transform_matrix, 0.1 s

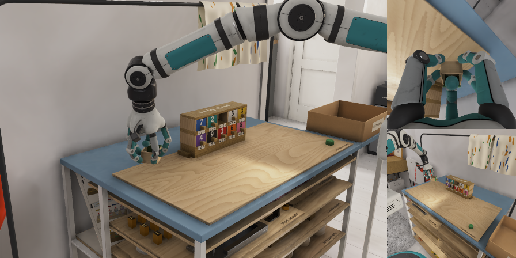R 752 234 91, 11 -24 -97, 86 -47 21, 41, tips 0 -35 147, 32 -10 147, 19 24 147, 13 -17 93, -29 -11 148. Base. Camera 83 1043 487, 51 -80 -30, -84 -54 1
matrix: 0.507 0.855 0.107 0.752 0.849 -0.474 -0.235 0.234 -0.151 0.210 -0.966 0.091; gripper: 0.041; thumb: 0.000 -0.035 0.147; index: 0.032 -0.010 0.147; middle: 0.019 0.024 0.147; ring: 0.013 -0.017 0.093; little: -0.029 -0.011 0.148
base: 0.000 0.000 0.000

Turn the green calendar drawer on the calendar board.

matrix: 0.650 0.758 0.058 0.747 0.743 -0.618 -0.255 0.231 -0.157 0.209 -0.965 0.075; gripper: 0.027; thumb: 0.000 -0.035 0.146; index: 0.033 -0.011 0.146; middle: 0.006 0.014 0.141; ring: 0.012 -0.017 0.093; little: -0.014 -0.002 0.141
